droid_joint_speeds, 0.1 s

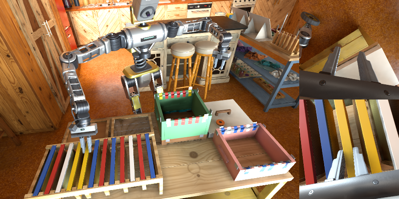R joints 80 75 -107 75 74 -35 35, 508 -568 150, 51 -20 -84, -36 -93 1, 18. L joints 69 89 -72 110 88 -87 -46, 350 438 241, -1 1 -100, 92 39 0, 36. Torso joints 436. Base. Camera 1086 -512 821, -70 36 -62, 48 88 -4

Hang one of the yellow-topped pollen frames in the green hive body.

[0.21, 0.16, 0.17, 0.20, 0.02, -0.36, -0.12, 1.00, 0.00, -0.01, 0.00, 0.00, 0.00, 0.00, 0.00, 0.67, 0.000, 0.000, 0.000, 0.00]
